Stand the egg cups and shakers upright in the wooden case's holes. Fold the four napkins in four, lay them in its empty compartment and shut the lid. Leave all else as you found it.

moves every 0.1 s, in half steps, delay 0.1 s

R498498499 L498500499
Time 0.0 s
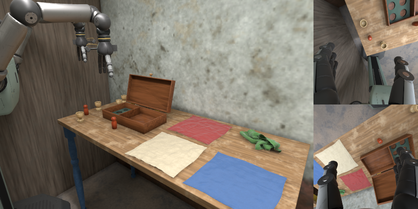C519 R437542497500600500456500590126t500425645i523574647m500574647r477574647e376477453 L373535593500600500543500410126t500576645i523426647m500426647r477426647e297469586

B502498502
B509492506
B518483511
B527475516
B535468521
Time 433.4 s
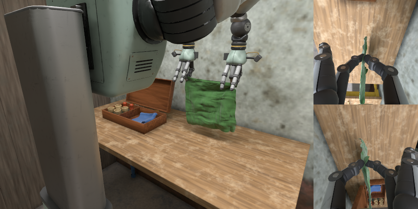C519 R585554463500600500434500425000t500488643i523587642m500504643r477577645e585454393 L539554503500600501566500575000t500505644i523416643m500493649r477411640e468456502

R497542497e500544503 L499540498e503542500
R497536497e498540501 L497536497e502540499
R497526497e497534500 L497528497e500534497
R497514497e497524500 Le500522497
hold
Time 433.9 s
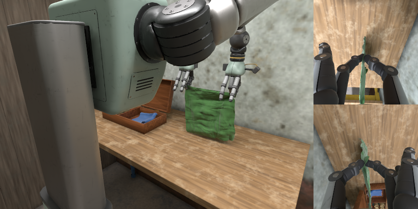C519 R585564463500600500434500425000t500488643i523587642m500504643r477577645e585465393 L539564503500600500566500575000t500505644i523416643m500493649r477411640e468468502

hold
hold
hold
hold
hold
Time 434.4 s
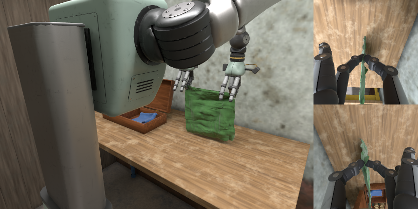C519 R585564463500600500434500425000t500488643i523587642m500504643r477577645e585466392 L539564503500600501566500575000t500505644i523416643m500493649r477411640e468468501

R499500498 L497502500
R497506497 L496508498
R496514495 L496514495
R496522495 L495520494497500500500
R493526492 L493524492
R487522488502500499500 L488524486502500499500
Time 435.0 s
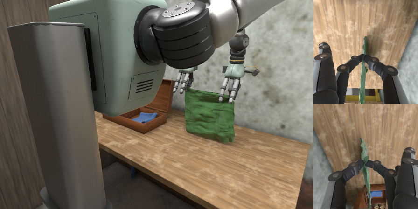C519 R585567462500600500434500425000t500488643i523587642m500504643r477577645e586468393 L539567502500600500566500575000t500505644i523416643m500493649r477411640e468470502

R480520480504500499500 L482520479505500496500
R476516473506500498500 L475516474505498496500
R474514470505500496500 L472514471505498496500
R474514470505500496500 L475514471505500496500
R475516471505500496500 L475516471505500496500
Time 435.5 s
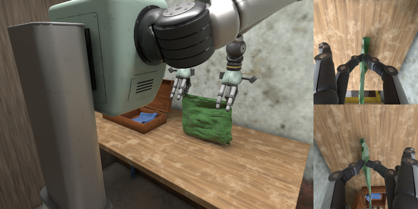C519 R580572457502600503434504425000t500488643i523587642m500504643r477577645e589470388 L534573497503600503566496575000t500505644i523416643m500493649r477411640e464472505

R474518470 L474518470
R471520470e505502490 L471520470
R470522468 L470524468
R471522467 L470524468
R471524467 L470524468e495506504
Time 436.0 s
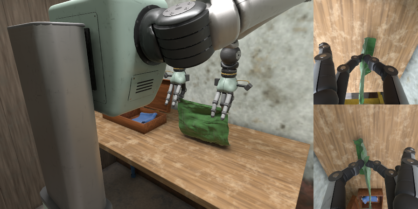C519 R573578449504600505434507425000t500488643i523587642m500504643r477577645e591471384 L528578489504600505565494575000t500505644i523416643m500493649r477411640e461474508

R473524468 L473524468
R471524467 L473524468
R471524467 L471524467
R471522470 L471522470
R472520471 L472522471
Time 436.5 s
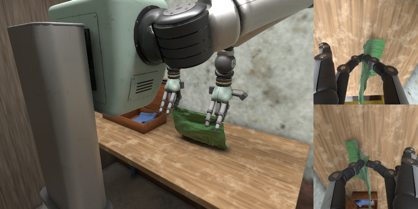C519 R566585440504600505434507425000t500488643i523587642m500504643r477577645e593475381 L520585481504600505565494575000t500505644i523416643m500493649r477411640e460477509

R474522470 L474522470
R473522468e510534496 L473522468
R474520470 L474520470
R474522470 L474520470
R474522470 L474522470
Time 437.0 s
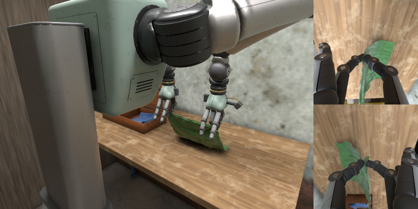C519 R560590434504600505434506425000t500488643i523587642m500504643r477577645e596481380 L514590474504600505565494575000t500505644i523416643m500493649r477411640e461481510

R472520471 L472522471
R472520471 L474522473e512508495
R475520471 L474520473e512510495
R480514477 L480514477
R487510485 L487510485
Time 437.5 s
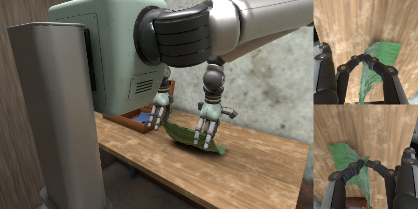C519 R552597425504600505434507425000t500488643i523587642m500504643r477577645e596486381 L506597465504600504565494575000t500505644i523416643m500493649r477411640e464485509

hold
R496500498 L496500498
hold
hold
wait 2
R505504503498500501500 L505504503498500501500
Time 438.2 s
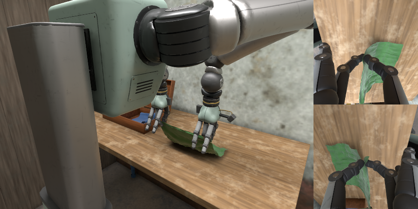C519 R551598423504600505434506425000t500488643i523587642m500504643r477577645e596487382 L505598463504600504565494575000t500505644i523416643m500493649r477411640e465486509

R511510509495500504500 L511508509497500503500
R516514515494500505500 L516514515494500505500
R520514520492500507500 L521514519492500507500
R524512524492500507500 L525512523492500507500
R525508526494500505500 L525510526494502505500
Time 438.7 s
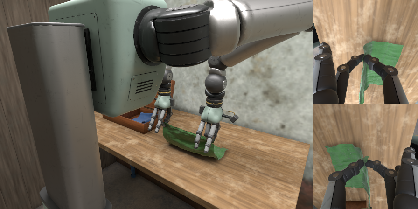C519 R554601426500600501434501425000t500488643i523587642m500504643r477577645e597489382 L509601466501600500566499576000t500505644i523416643m500493649r477411640e464488510

R525506529495500504500 L525508529495500504500
R525506529495500504500e493498519 L525506529494500502500
R525508529495500504500 L523508530494500502500
R522510529 L523510530497500503500
R524514527 L525512529
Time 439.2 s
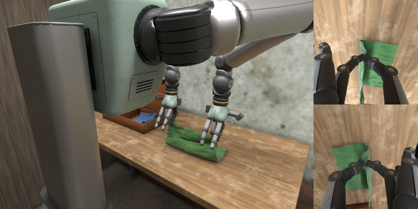C519 R561603434496600495434494425000t500488643i523587642m500504643r477577645e596489386 L516603474496600495566506575000t500505644i523416643m500493649r477411640e465490510

R524514527500500500500 L524512527
R522516526 L522514526
R522516526 L522516526500500500500
R521518524500500500500 L519518526498500501500
R518520521498500501500 L518520524498500501500
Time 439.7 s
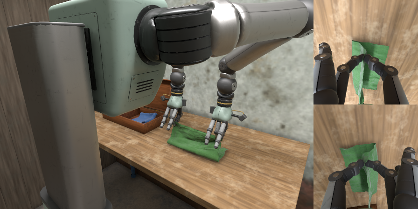C519 R568607442495600495434493425000t500488643i523587642m500504643r477577645e594492390 L523607482495600494566507575000t500505644i523416643m500493649r477411640e468493508

R516520518497500503500 L517522520497500503500e521514487
R516522518495500504500e487514527 L516524518497500503500e522514489
R516524518495500504500e486514530 L516524518497500503500
R514524519497500503500e491530521 L514524517495500504500
R510526512497500503500e495538512 L512526516
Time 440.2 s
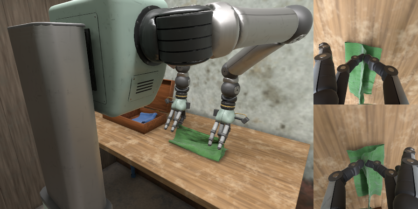C519 R573613448492599491435488425000t500488643i523587642m500504643r477577645e592496396 L528613488493599491566511575000t500505644i523416643m500493649r477411640e473497506

R509522511e495530510 L510522512498500501500
R507522508 L507522508
R502522506 L504522505
R504522507 L502522506
R504522505 L502522506e505528496
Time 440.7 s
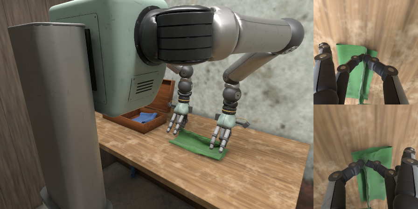C519 R576620451491599490435486425000t500488643i523587642m500504643r477577645e590504399 L531620491491599489565514574000t500505644i523416643m500493649r477411640e477503503

R504520505 L504520505e505530496
R503514503500500500500 L503516503e505524496
R500508500
L497502500
hold
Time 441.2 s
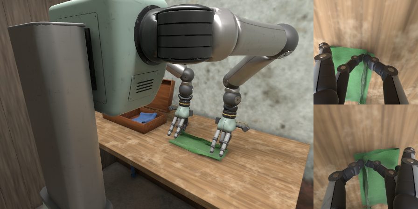C519 R577625452491599490435486425000t500488643i523587642m500504643r477577645e589507401 L532625492491599489565514574000t500505644i523416643m500493649r477411640e478509502

hold
hold
R500500500t500517492i500503498m500479488r500501500 Lm500535477
Rt500511495i500504497m500487493r500507497 Lt500489493i500492495m500525484r500497497
Rt500500499i500508494m500503500r500514492 Lt500504499i500486490m500504494r500492494
Rt500492502i500514489m500514504r500517490 Lt500514501i500488491m500489498
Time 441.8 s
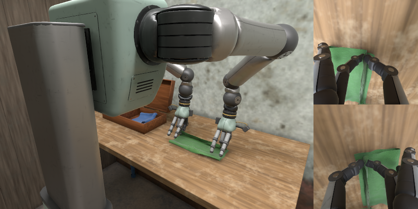C519 R577625452491599490435486425000t500488643i523587641m500504643r477579645e589507401 L532625492491599489565514574000t500505644i523415642m500493649r477411640e478509502

Rt500490502m500517504r500516489 Lt500518501i500487489m500486498r500486489
Rr500512491 Lt500517501i500490491m500486499
Rt500495501m500506501r500508493 Lt500508500i500490491m500493500r500492493
Ri500506495
L500498500m500501501
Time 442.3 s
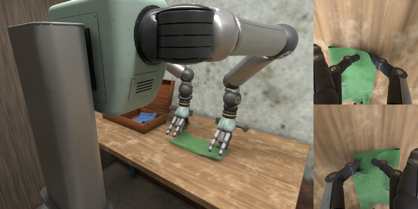C519 R577625452491599490435486425024t500479645i523598633m500520647r477601630e589507401 L532625492491599489565514574026t500522645i523402633m500479646r477399630e478509502

R503498503 L503498503t500499500i500496496
R507498508 L507500508
R508498512 L509500511
R510500515 L512498514
R512498514 L512496514
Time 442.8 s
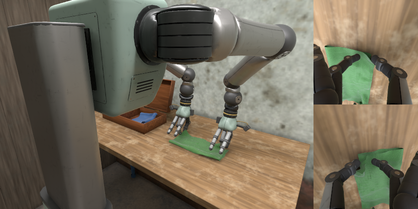C519 R579625454491599490435486426024t500478645i523603629m500520647r477603629e588507403 L534625494491599489565514574024t500522644i523401633m500480647r477399630e479509501

R512496514 L512498514i500496496
R512496514 L512498514
R512496514 L512494514500500500500
R510490515 L510488515i500496496
R509482513 L509482513
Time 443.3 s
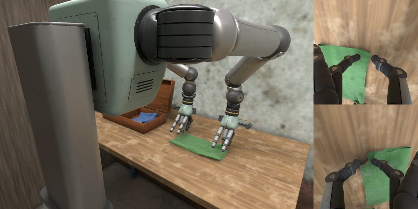C519 R582624458491599490435486425024t500478645i523603629m500520647r477603629e586508406 L537624498491599489565514574024t500522644i523402633m500480647r477399630e482510499

R509476511 L508476509
R504470505502500499500 L505470506502500499500i500496496
R497462497505500496500 L499462498505500496500
R493456492508500493500 L493456492508500493500
R493462492508500493500 L489464491508500493500
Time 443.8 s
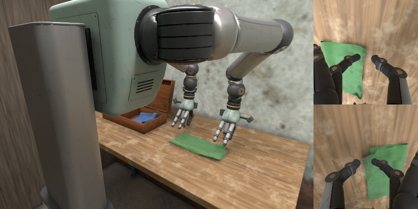C519 R584618460492599491435488425024t500478645i523603629m500520647r477603629e587503405 L539618500492599491565512575024t500522644i523402633m500480647r477399630e481505500

R493474495505500496500 L492474494i500496496
R496488495 L496488498502500499500
R499496498
hold
Li500496496
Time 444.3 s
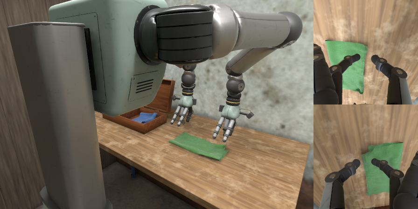C519 R583612459495600495434493425024t500478645i523603629m500520647r477603629e590499401 L538612500495600494566507575024t500522644i523402633m500480647r477399630e477500503

Rt500498500m500501500 Lt500502501m500498500
R495500497502502499500t500495500m500505500 L499498496499502498500t500506501m500494500
R492500497502506499500t500492500m500508500 L502500496499506498500t500509500m500491500
R486498493502512499500t500489500m500511500 L505500493499512498500t500511500i500496496m500489500
R481498490503518500500t500488500m500511500 L508500491497518497500t500512500m500489500
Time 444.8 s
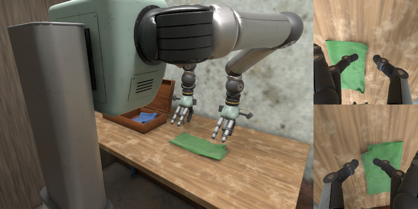C519 R582612459495600495432493427035t500473645i523603629m500526647r477603629e590499400 L538612499496600494568507573036t500527645i523403634m500474647r477399630e477500503

R474500488506524500500t500489500m500511500 L508498488499524496500t500511500m500490500
R468500485506530500500 L511498485498528494500
R466498485504532499500m500504500 L513500484498530494500i500496497
R466500485506530498500 L511500485496530495500
R464500486507530499500 L511500485496530495500
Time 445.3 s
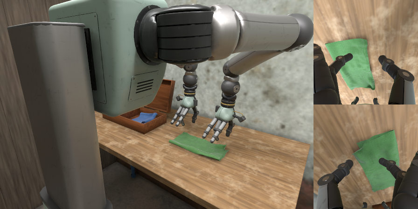C519 R575612455495600501416497446058t500462645i523603629m500537647r477603629e593501394 L542612495498600492584506554059t500539645i523402633m500463647r477399630e479500502

R464500486506530500500e507506483 L512498487498530494500i500496496
R466498485504532499500e505504490 L514498485498530494500
R466500485504532499500e505508490 L513498484496532495500i500496497
R466500485507530499500 L513500484496530495500i500497498
R466498485507530499500 L512500487498530494500i500496497e507508496
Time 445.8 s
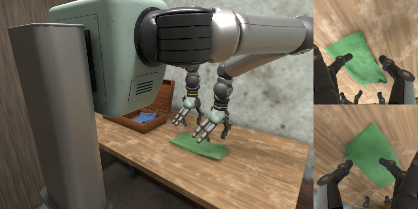C519 R566613452498600508404500473059t500461645i523603629m500537647r477603629e595503390 L546612492500599489596503527059t500540645i523399631m500463647r477399630e482499499

R464498486506530500500 L513500484496530493500i500499499
R464502486506532500500 L510502484495530494500
R467504489504530499500 L510502484496530495500
R471504494504526499500 L511502485497528497500
R476506500504526499500 L510506484499526498500
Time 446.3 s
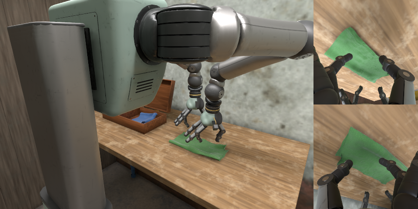C519 R557613449502599514400501501059t500461645i523603629m500538647r477603629e596506388 L549613487501599485600499499059t500540645i523398629m500463647r477399630e484499498

R479510503503524497500 L507510481497524500500e517520486
R480510507503524497500 L506510482497522500500e514520485
R479510510503524497500 L506512482497524500500e520516483
R478512508504524499500 L508510482498524501500e520518477
R480512507504524499500 L507512481498524501500e517524477
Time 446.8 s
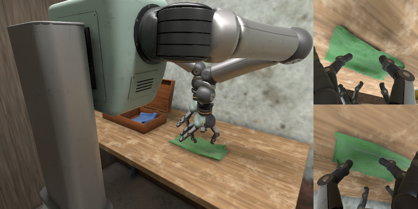C519 R552616451507599516403503524059t500461645i523603629m500538647r477603629e593510393 L552616483498599483597498476059t500540645i523398629m500462647r477399630e488502493

R480510507503524497500 L507510478497524500500
R479510510503524497500 L507510481497524500500
R477516507502524499500 L504514480498524501500e519524473
R481510509504524499500 L507510481497524500500e514528477
R481510509504524499500 L507512481497524500500e515528474
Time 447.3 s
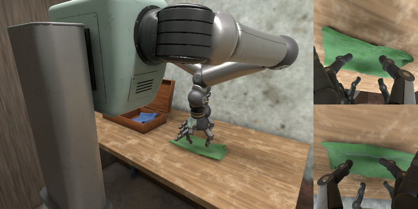C519 R547619453512598517411503546059t500461645i523603629m500538647r477603629e589515399 L554619478493598482589498455059t500540645i523398629m500462647r477399630e493508487

R478512508503524497500 L507510481498524501500
R481512509503522497500 L506510482498522501500
R482512507502522499500 L505512485499520498500e517520474
R488512505502516499500 L502512487499516498500e510522481
R490512504502510499500 L501512492500510500500
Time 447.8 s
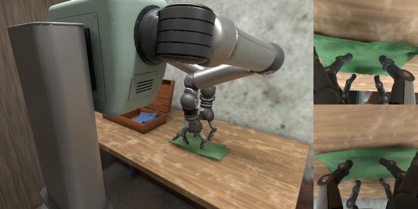C519 R542623455517597516423502564059t500461645i523603629m500538647r477603629e584520406 L556623473489598482578497437059t500540645i523398629m500462647r477399630e498513480

R493516501 L499516496
R496520498 L500518497500502500500
R499518498 L499516498e503526485
R497512500 L497514497
R497510500 L496512498
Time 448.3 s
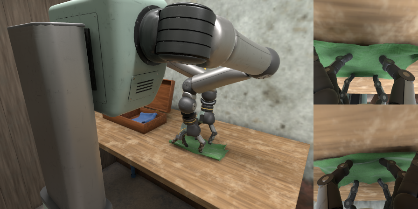C519 R542627456518597516425502566059t500461645i523603629m500538647r477603629e582523407 L556627472488598482575497434059t500540645i523398629m500462647r477399630e500518476

R497508500 L497508500
hold
R500506497500500500500m500502501
Rm500503501 Lm500498500
hold
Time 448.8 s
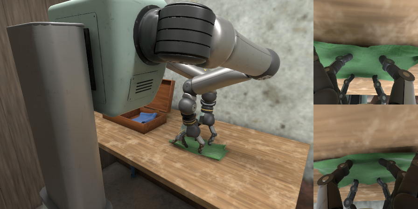C519 R541628456517597517425501566058t500461645i523603629m500536646r477603629e582524407 L556628472488598482575498434059t500540645i523398629m500463646r477399630e500520474

Rt500501500m500501501 Lt500498500m500501501
Rm500500501 Lt500497499i500501500m500505500r500499499
Rt500503499m500496500r500499501 Lt500493499i500503503m500510499r500501501
Rt500506499i500497503m500492500r500497503 Lt500491499i500506505m500514498r500505504
Rt500507499i500494505m500490499r500495504 Lt500490499i500506505m500514498r500507506
Rt500511498i500492506m500483497r500494505 Lt500492499i500507506r500507506
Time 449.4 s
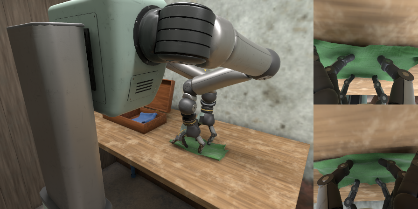C519 R541628456517597518425501566056t500462645i523603629m500536646r477602629e582524406 L556628472488598482575498434050t500536644i523399631m500468645r477400631e500520474

Ri500494505m500487498r500494505 Lt500495500i500505504m500504501r500506505
Rt500507500i500494505m500493500r500494505 Li500502501r500504503
Ri500493505m500500501r500493505 Li500499499m500499502r500500499
Ri500497502m500502502r500493504 Li500497497r500497498
Ri500501499r500495503 Li500496497m500498501r500496497
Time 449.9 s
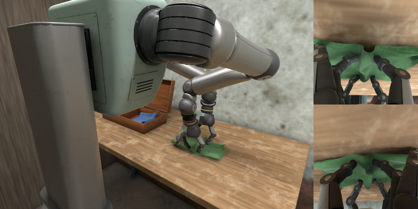C519 R542628456518597517425502566032t500471644i523592638m500521644r477593637e582524407 L556628472488598482575497434031t500527644i523410640m500479645r477409638e500520475

Rt500501500i500505496m500504501r500501499 Lt500501501m500496501r500495496
Rt500498500i500509493m500508501r500508494 Lt500504501i500490492m500492501r500495495
Rt500495501i500510492m500510502r500513490 Lt500506501i500491493m500490502r500495496
Rm500510502r500511492 Lt500506500m500490501r500495496
Rt500495501m500510502 Li500495496m500490502
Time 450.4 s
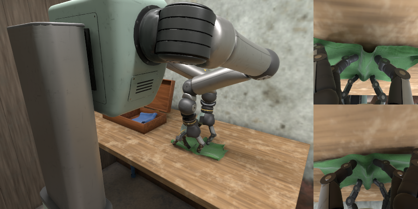C519 R542628456518597517425502566036t500470644i523599633m500524645r477595634e582524407 L556628472488598482575497434036t500529645i523406637m500476645r477405635e500520475

Rt500495501m500511502r500503498 Lm500490502r500496496
Rt500495501m500511502 Lt500501500i500496497m500491502r500496496
Rm500511502 Li500496497m500491501
Rt500496500m500511502 Li500496497m500492501
Rt500500501m500505501 Lt500499500i500496496m500498501
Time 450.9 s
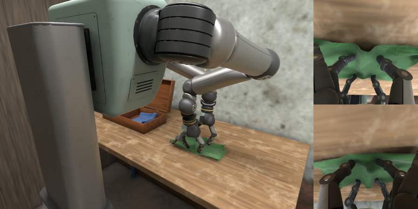C519 R541628456517597517425502566045t500467645i523602630m500529646r477603629e582524407 L556628472488598482575497434047t500534645i523402633m500469646r477398630e500520474

Rt500504499m500497500r500499501 Lt500498500m500503500r500500501
Rt500508499i500497502m500491499r500497503 Lt500493499i500501500m500511499r500503503
Rt500512497i500494505m500485497r500493506 Lt500499500i500498498m500502500r500500501
Rt500510498i500494505r500492506 Lt500496500i500499500m500505500r500501500
Rt500510498i500494505m500490498r500493506 Lt500492498i500503502m500510498r500502501
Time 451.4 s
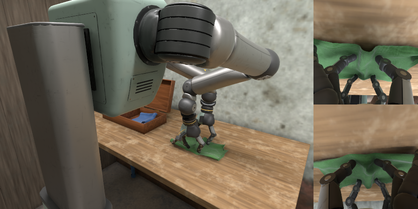C519 R541628456517597517425502566040t500469645i523600631m500526645r477601631e582524407 L556628473488598482575497434040t500530644i523400631m500472646r477399631e500520474

Ri500494505m500496500r500494505 Lt500489498i500506505m500514497r500506505
Rt500504500i500496503m500500501r500497502 Lt500487497i500506505m500517495r500506505
Rt500500501i500502498m500505502r500502498 Li500506505m500510498r500506505
Rt500496502i500504497m500509503r500505496 Lt500495500i500507505m500503501r500507505
Rt500495502i500508494m500510503r500514488 Li500507504m500498503r500507504
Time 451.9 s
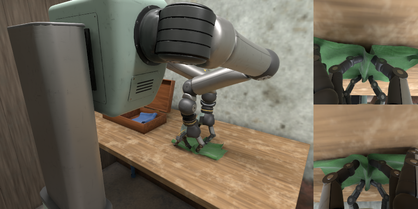C519 R542628456518597517425502566021t500477643i523592638m500516644r477590639e582524407 L556629472488598482575497434012t500518642i523405635m500489642r477405635e500520475

Rt500495502m500510502 Lt500500502i500507504m500496503r500507504
Rt500495502m500510502r500510491 Li500506504r500505503
Rt500495501i500504496m500510502r500507494 Lt500501501i500501501m500497501r500500501
Rt500494501i500504496r500504496 Li500497498r500496498
Rt500494501m500508502r500504496 Lt500501501i500494496m500498501r500494496
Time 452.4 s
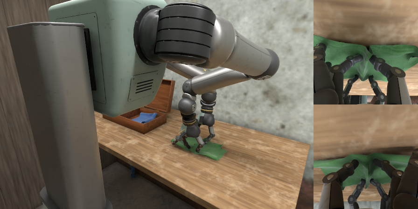C519 R541628456518597517425502566032t500475644i523599633m500524646r477599632e582524407 L556628472488598482575497434013t500517644i523412640m500486645r477413641e500520475

Ri500502498r500501499 Li500493495m500498501r500494495
Rm500508502 Li500493496r500494495
Li500495496m500498501r500494496
Rt500497501i500503498 Li500496497r500495497
Rt500502500i500506495m500501501 L497498500m500498501r500497498
